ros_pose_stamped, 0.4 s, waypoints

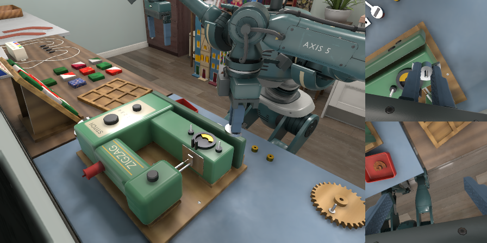R 347 -230 236, 0 0 -100, 0 -100 0, 110. L 412 255 171, 0 1 -100, 53 85 0, 16. Base. Camera 723 543 471, -42 -69 -58, -85 53 -1
right_pose: {position: {x: 0.3472, y: -0.2297, z: 0.2363}, orientation: {x: 1.000, y: 0.000, z: 0.000, w: 0.000}}
right_gripper: {position: 0.1100}
left_pose: {position: {x: 0.4123, y: 0.2545, z: 0.1711}, orientation: {x: -0.274, y: -0.962, z: -0.002, w: 0.002}}
left_gripper: {position: 0.0163}
base: {forward: 0.0000, left: 0.0000, turn_left: 0.000}

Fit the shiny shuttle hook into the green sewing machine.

right_pose: {position: {x: 0.3471, y: -0.2298, z: 0.2364}, orientation: {x: 1.000, y: 0.000, z: 0.000, w: 0.000}}
left_pose: {position: {x: 0.4536, y: 0.2037, z: 0.1458}, orientation: {x: -0.031, y: -1.000, z: 0.000, w: -0.002}}
left_gripper: {position: 0.0004}
base: {forward: -0.0001, left: 0.0000, turn_left: 0.000}
